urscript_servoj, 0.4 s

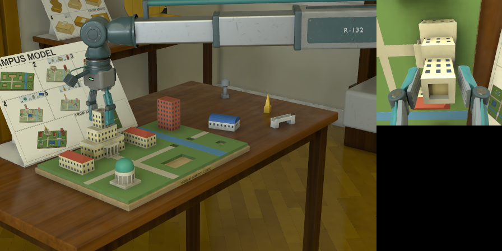R joints -34 88 175 177 0 -89 -56, 718 456 124, -1 0 -100, 100 0 -1, 48. Torso joints 690. Base. Camera -451 1509 646, 60 -73 -33, -77 -64 0
servoj([-0.5978, 1.5368, 0.175, 0.177, 0.0055, -1.5460, -0.9709])
rq_move(128)
set_torso([0.690])
set_base([0.000, 0.000, 0.0000])

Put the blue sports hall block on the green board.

servoj([-0.5979, 1.5688, 0.175, 0.176, 0.0054, -1.5778, -0.9709])
